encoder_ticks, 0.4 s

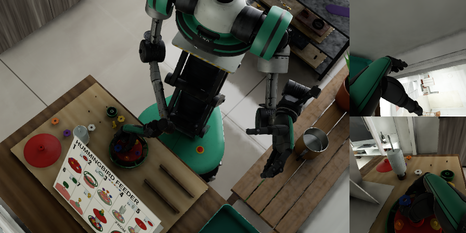R joints 17 -1 -41 76 -48 -98 157, 498 -129 73, 72 -18 -67, -23 -97 2, 14, tips 15 26 124, 15 66 125, 7 44 67, -10 40 59, -21 40 54. L joints 51 23 12 121 24 -88 110, 530 322 673, 83 -55 10, -55 -78 31, 96, tips 15 12 123, 21 -106 124, 4 -106 125, -13 -107 122, -28 -104 102. Torso joints 376. Base. Camera 1011 224 1628, -43 -13 -89, -47 88 10
2247,2038,1577,2912,1505,938,3831,14,15,26,124,15,66,125,7,44,67,-10,40,59,-21,40,54,2625,2310,2185,3419,2321,1048,3301,96,15,12,123,21,-106,124,4,-106,125,-13,-107,122,-28,-104,102,376,0,0,2048

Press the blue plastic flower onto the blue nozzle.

2247,2040,1578,2926,1504,931,3822,0,17,44,119,17,50,121,7,44,64,-10,42,56,-21,41,52,2625,2310,2185,3419,2321,1048,3301,96,15,12,123,21,-106,124,4,-106,125,-13,-107,122,-28,-104,102,376,0,0,2048
